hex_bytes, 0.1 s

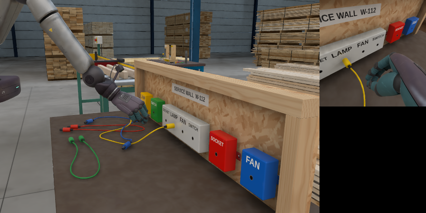R -66 293 1027, 32 85 41, 82 -3 -58, 0, tips 15 42 124, 24 53 125, 7 55 125, -10 40 63, -21 39 57. Base. Camera 412, 0 23 97, 100 0 0

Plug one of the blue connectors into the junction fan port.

73278D7EA80680977CAC68037CD7FB7EE81A7F67FF8277FE800800800800800800800800800
